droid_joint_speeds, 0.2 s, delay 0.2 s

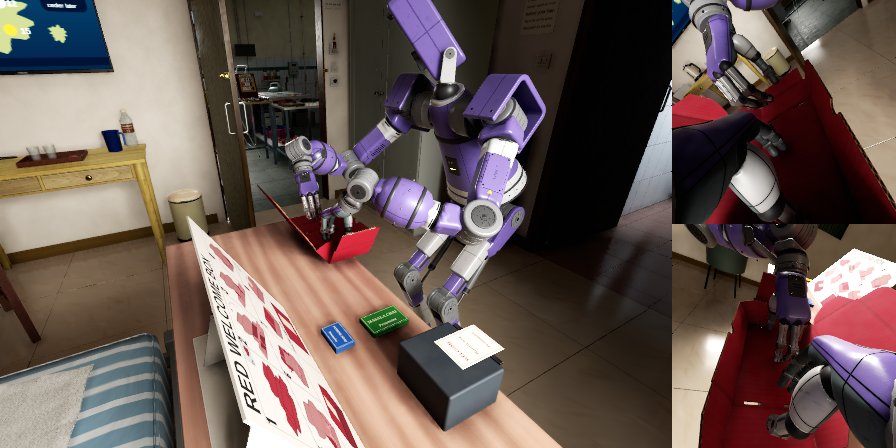R joints 66 27 -21 96 71 -93 -31, 503 -115 820, -16 8 -98, 37 93 1, 35, tips 15 22 124, 21 72 125, 4 72 125, -12 71 122. L joints 71 28 -44 101 61 -75 -30, 510 33 785, 9 4 -100, -24 97 1, 81, tips 15 1 125, 24 -95 126, 7 -94 126, -10 -41 66. Torso joints 350. Base. Camera 906 816 1254, -41 -81 -43, -89 46 -2

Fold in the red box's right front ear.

[-0.38, 0.10, 0.35, 0.28, 0.01, 0.23, 0.52, 0.92, 0.007, 0.120, -0.031, 0.000, -0.064, -0.015, 0.000, -0.040, -0.008, 0.000, 0.000, 0.000, -0.07, 0.03, 0.00, -0.03, 0.00, 0.08, -0.07, 0.16, 0.000, 0.000, 0.000, 0.000, 0.000, 0.000, 0.000, 0.000, 0.000, 0.000, 0.000, 0.000, -0.001, 0.000, 0.000, 0.00]
